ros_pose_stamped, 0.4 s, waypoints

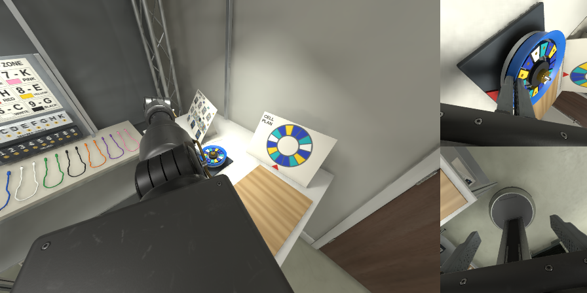R 304 -88 332, 0 0 -100, 0 -100 0, 110. L 221 741 76, 65 -23 -73, 69 -25 69, 4. Base. Head 67 41. Camera 83 78 721, 29 69 -66, 92 -39 0
right_pose: {position: {x: 0.3039, y: -0.0880, z: 0.3319}, orientation: {x: -1.000, y: 0.001, z: 0.000, w: 0.000}}
right_gripper: {position: 0.1100}
left_pose: {position: {x: 0.2209, y: 0.7409, z: 0.0755}, orientation: {x: 0.760, y: 0.535, z: 0.212, w: 0.301}}
left_gripper: {position: 0.0042}
base: {forward: 0.0000, left: 0.0000, turn_left: 0.000}
head: {pan: 1.170, tilt: 0.718}

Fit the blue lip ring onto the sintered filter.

right_pose: {position: {x: 0.3039, y: -0.0882, z: 0.3319}, orientation: {x: -1.000, y: 0.001, z: 0.000, w: 0.000}}
left_pose: {position: {x: 0.2209, y: 0.7415, z: 0.0713}, orientation: {x: 0.759, y: 0.533, z: 0.216, w: 0.307}}
left_gripper: {position: 0.0003}
